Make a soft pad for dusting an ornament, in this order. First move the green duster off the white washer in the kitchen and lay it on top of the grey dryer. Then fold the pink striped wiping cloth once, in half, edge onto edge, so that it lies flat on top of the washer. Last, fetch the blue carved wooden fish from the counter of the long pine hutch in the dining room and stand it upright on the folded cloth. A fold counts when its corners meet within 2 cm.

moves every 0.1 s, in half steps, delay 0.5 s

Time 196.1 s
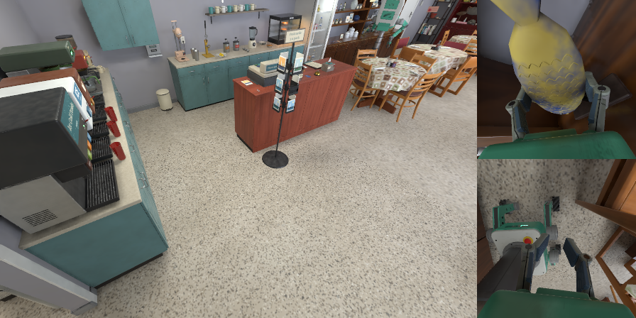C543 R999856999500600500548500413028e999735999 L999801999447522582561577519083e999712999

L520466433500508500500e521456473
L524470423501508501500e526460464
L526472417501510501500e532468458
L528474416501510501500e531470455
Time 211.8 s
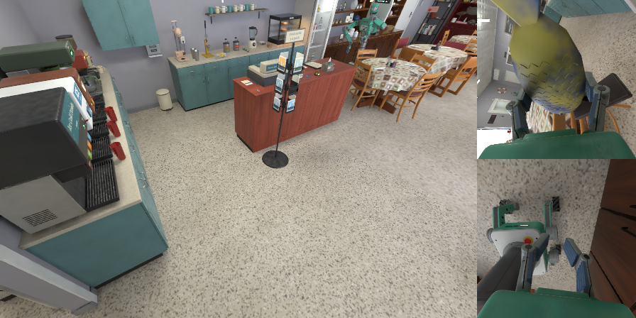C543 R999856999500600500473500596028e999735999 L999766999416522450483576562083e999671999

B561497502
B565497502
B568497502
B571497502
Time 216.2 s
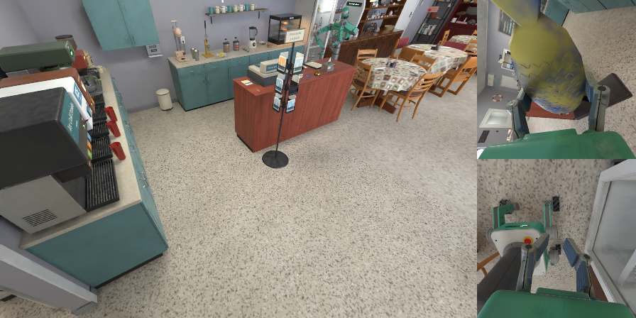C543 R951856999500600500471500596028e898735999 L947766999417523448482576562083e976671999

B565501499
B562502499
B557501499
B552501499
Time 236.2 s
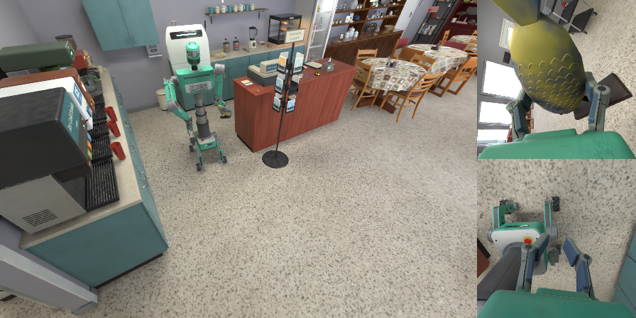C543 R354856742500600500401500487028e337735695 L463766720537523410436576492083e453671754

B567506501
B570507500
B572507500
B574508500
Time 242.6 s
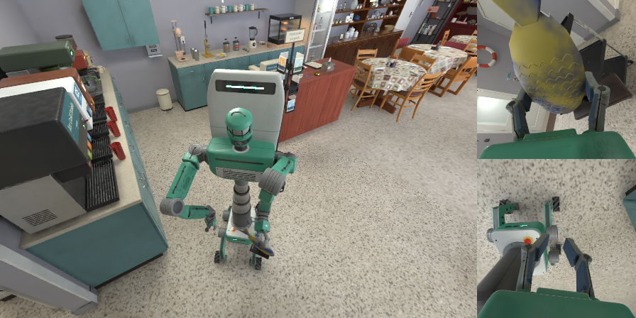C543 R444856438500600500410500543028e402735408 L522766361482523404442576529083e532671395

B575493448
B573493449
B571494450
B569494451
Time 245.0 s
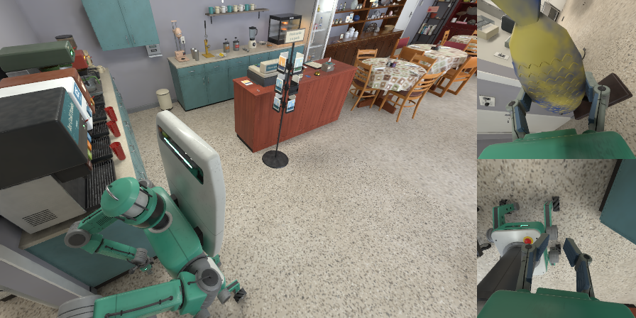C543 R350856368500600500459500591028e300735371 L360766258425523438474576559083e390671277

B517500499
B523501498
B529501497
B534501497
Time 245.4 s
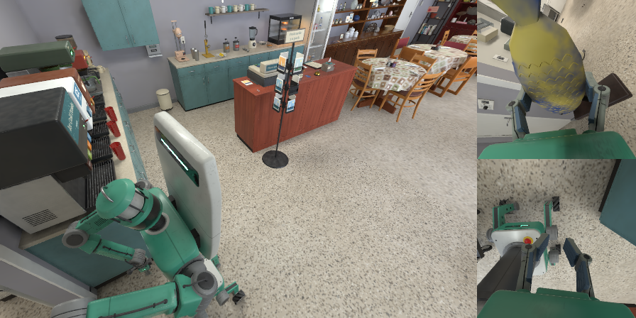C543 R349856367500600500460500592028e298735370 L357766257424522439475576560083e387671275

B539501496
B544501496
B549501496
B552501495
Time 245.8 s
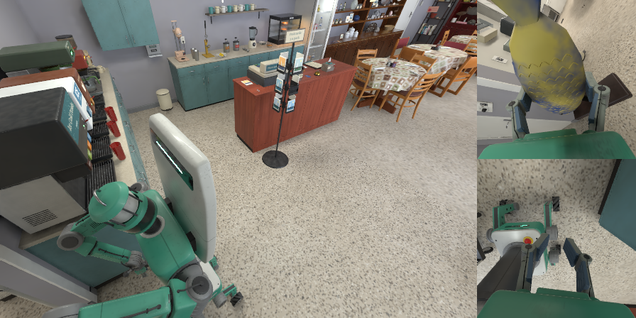C543 R343856363500600500460500592028e293735367 L351766253424523440475576560083e382671271

B556502494
B560502494
B564502495
B567501494
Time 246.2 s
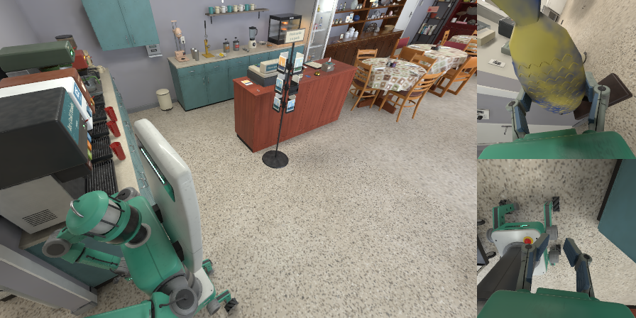C543 R329856352500600500462500592028e276735355 L336766242423522440476576560083e364671258

B569501494
B572501493
B573502493
B575502493
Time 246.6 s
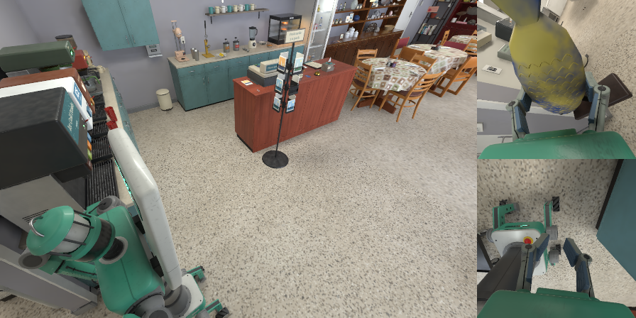C543 R311856338500600500463500593028e257735341 L316766228422522442477576560083e343671243

B576502493
B577502493
B577502493
B577502493
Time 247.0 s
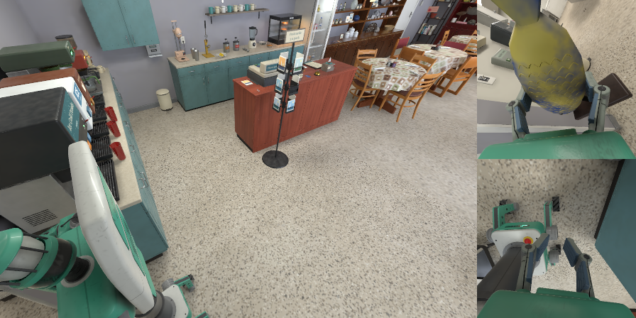C543 R288856321500600500465500594028e234735325 L290766211421523443478576561083e318671225

B577502493
B575501493
B575501493
B572502493
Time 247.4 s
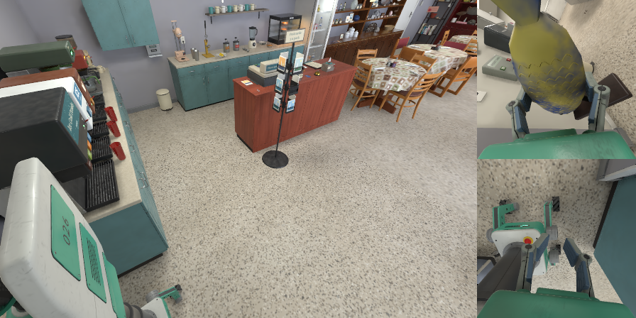C543 R265856305500600500466500594028e215735313 L266766195420523445479576561083e298671211

B570502493
B567502494
B565502494
B561502494
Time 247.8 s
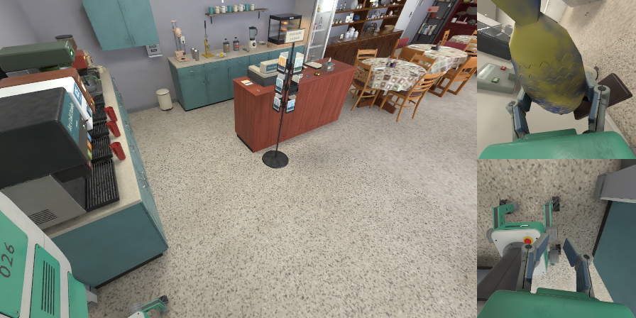C543 R239856288500600500468500595028e189735296 L238766177419523446480576562083e270671193

B557501495
B554501495
B550501495
B545501496
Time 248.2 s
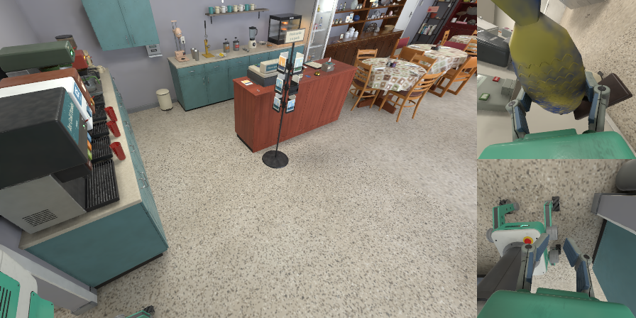C543 R215856272500600500470500595028e165735282 L211766162418523448482576562083e244671177

B540501497
B536501497
B531501497
B525501497
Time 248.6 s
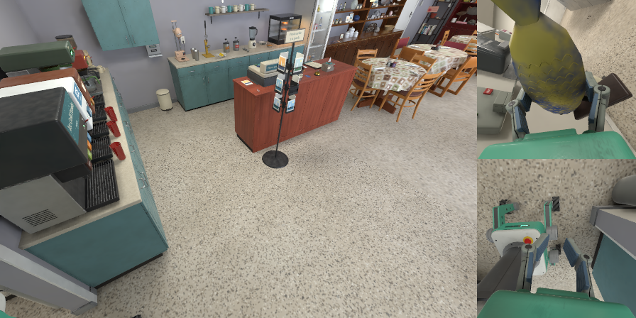C543 R193856259500600500472500596028e141735267 L187766148417523449483576562083e217671162

B520500498
B514500499
B509500499
hold
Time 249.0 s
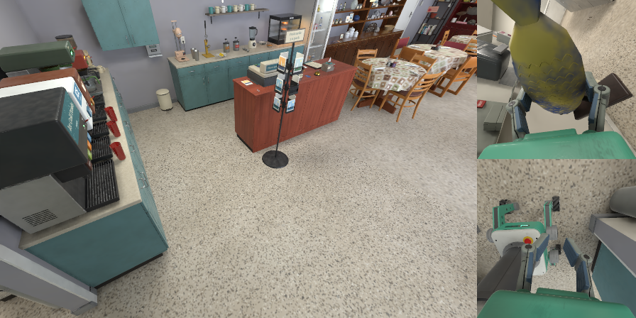C543 R179856250500600500473500596028e128735260 L172766140416523450483576563083e203671154

hold
hold
hold
hold
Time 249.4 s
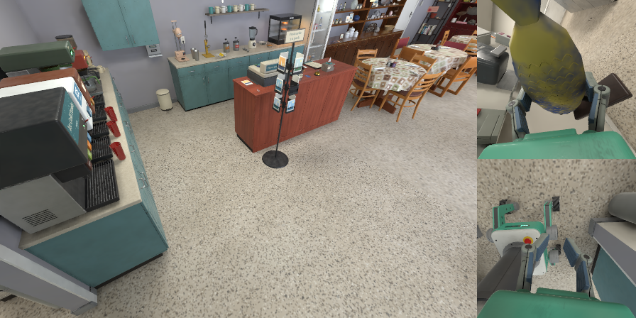C543 R172856247500600500473500596028e122735257 L165766136416523451484576563083e197671150

hold
B503500500
B509499499
B515499499
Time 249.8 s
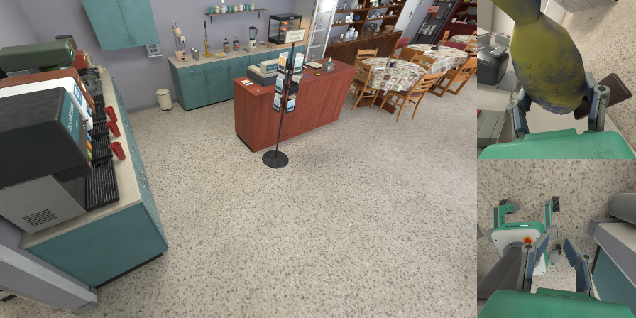C543 R172856247500600500474500596028e122735257 L165766136416522451484576563083e197671150

B521498498
B527498497
B533497497
B538497497
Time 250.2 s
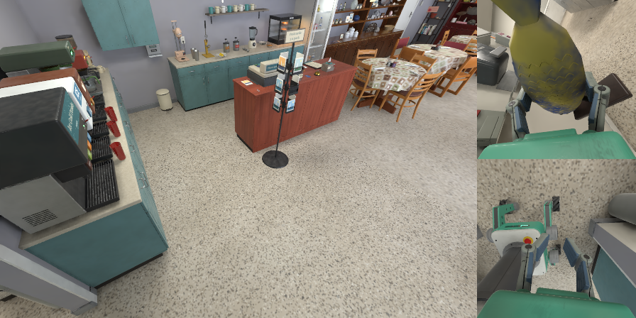C543 R172856246500600500474500596028e122735257 L165766136416522451484576563083e197671150

B543496496
B548496496
B553496495
B556496495
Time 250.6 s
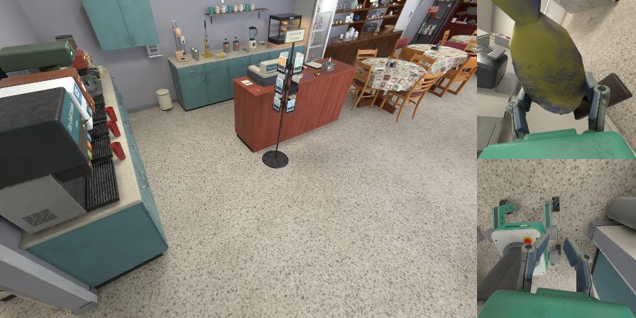C543 R163856243500600500474500597028e112735253 L155766132416522451484576563083e186671145

B560495495
B564494495
B568494494
B570494493
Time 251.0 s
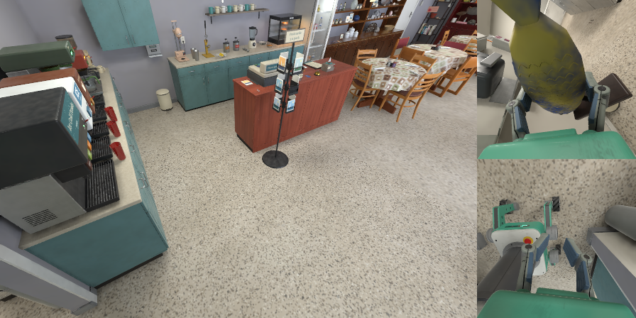C543 R149856236500600500475500597028e099735248 L140766126415522452485576563083e172671140

B572494493
B574494493
B575494494
B576493493
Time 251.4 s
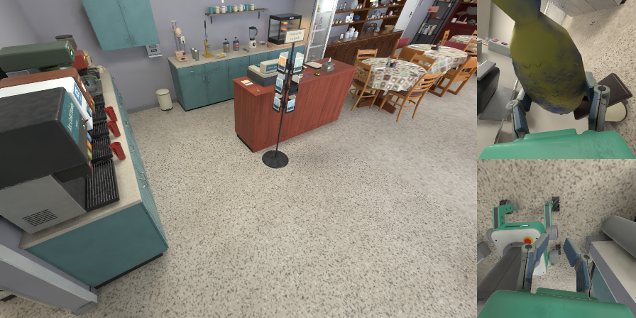C543 R126856227500600500477500597028e077735239 L116766117414522453486576563083e148671130

B576493493
B576493493
B576494494
B574494494
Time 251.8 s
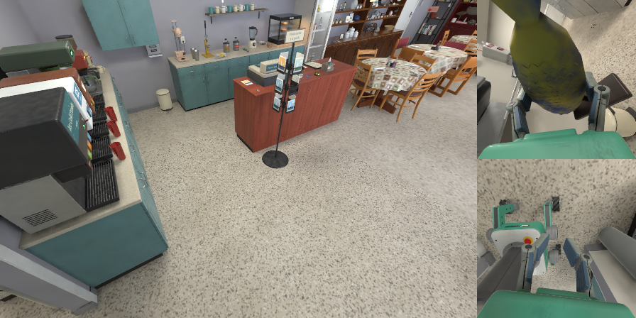C543 R095856215500600500479500598028e042735227 L082766105413523455487576563083e111671116

B573494493
B572494493
B569494494
B565494494
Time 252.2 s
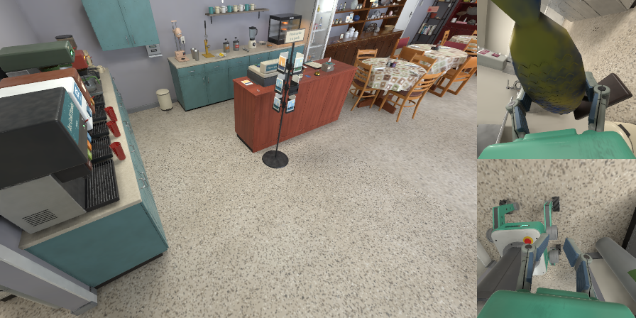C543 R066856204500600500481500598028e013735217 L050766095413523457488576564083e080671105

B562495494
B558495495
B555496496
B550496496
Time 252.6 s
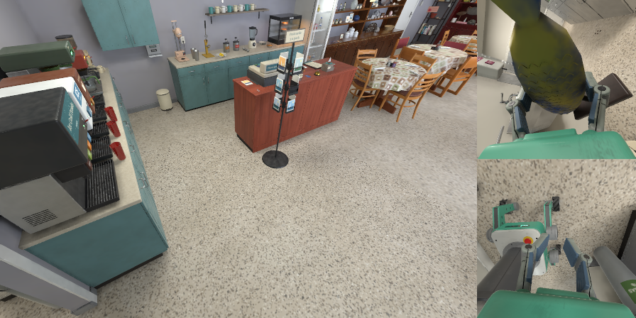C543 R038856194500600500483500598028e000735208 L020766085412523459490576564083e050671095

B545496496
B540496496
B535497497
B529498497
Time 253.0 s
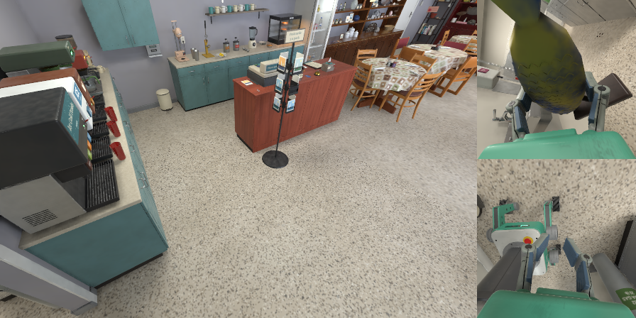C543 R014856186500600500484500599028e000735202 L000766078411523460491576564083e025671087

B524498498
B518499498
B512499499
B506500499
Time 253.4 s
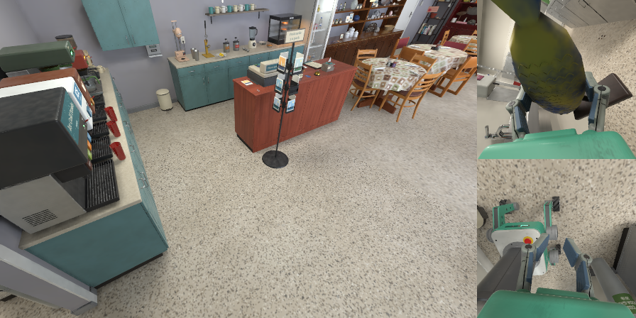C543 R000856181500600500485500599028e000735198 L000766073411523461491576564083e012671083

B503500500
B507500501
B514499503
B522499504
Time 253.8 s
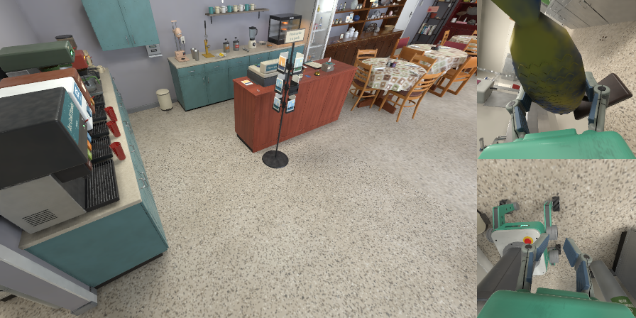C543 R000856178500600500486500599028e000735195 L000766070410523462492576564083e000671080

B529500505
B536500506
B542500508
B547500509
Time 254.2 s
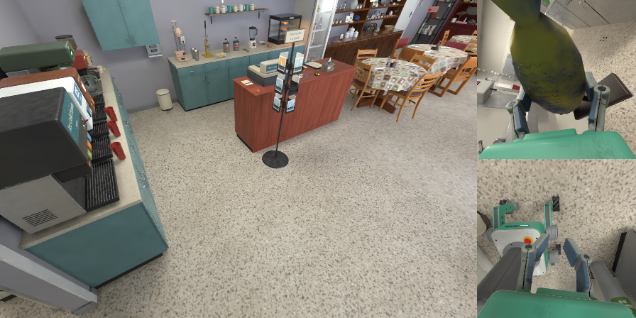C543 R000856178500600500486500599028e000735194 L000766069410522462492576564083e000671079

B553500510
B558499510
B563499511
B566500512
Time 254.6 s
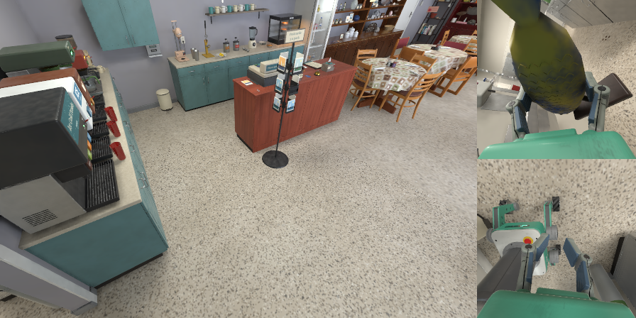C543 R000856172500600500484500599028e000735188 L000766064411522460491576564083e000671074

B569500513
B571500513
B574500513
B575500513
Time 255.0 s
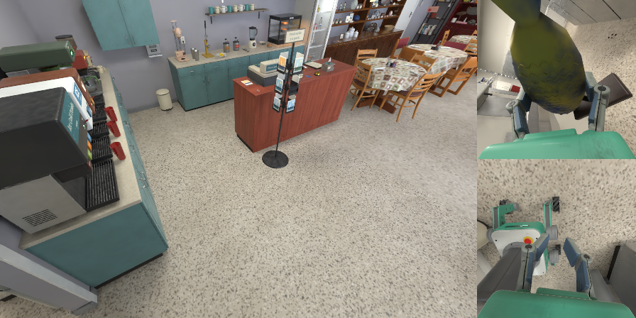C543 R000856161500600500482500598028e000735176 L000766052412522458489576564083e000671063

B575499513
B575499513
B574500513
B573500513
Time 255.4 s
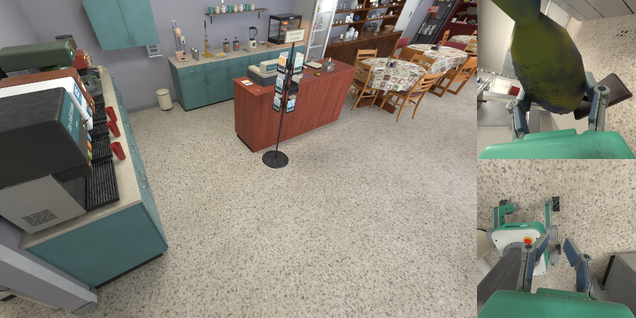C543 R000856146500600500478500598028e000735159 L000766036414523455487576563083e000671049

B570500513
B567500513
B564500512
B560500510
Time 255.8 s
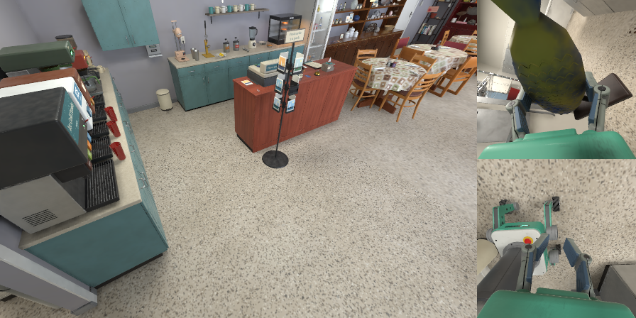C543 R000856126500600500474500597028e000735135 L000766016416523451484576563083e000671028

B555499510
B549499509
B543499508
B538500507
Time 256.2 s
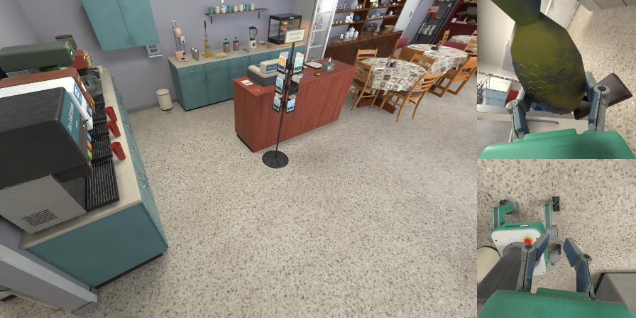C543 R000856108500600500470500595028e000735115 L000766000418523448482576562083e000671011

B532500506
B525500504
B517500503
B510500502
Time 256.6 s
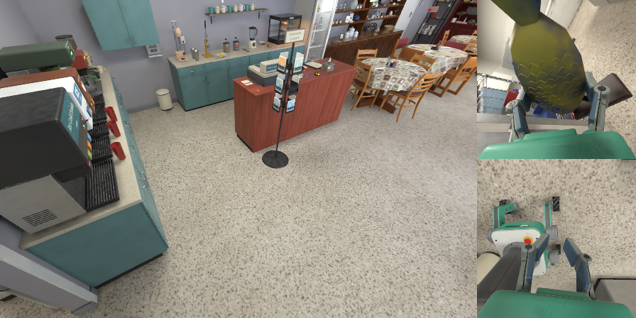C543 R000856096500600500468500595028e000735104 L000766000419523446480576562083e000671002

hold
B504500500
B508500500
B514500501
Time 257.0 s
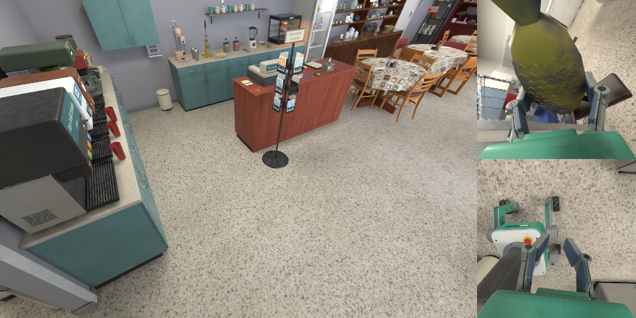C543 R000856086500600500466500594028e000735093 L000766000420523444479576561083e000671000

B519500501
B525501501
B531501502
B536501502
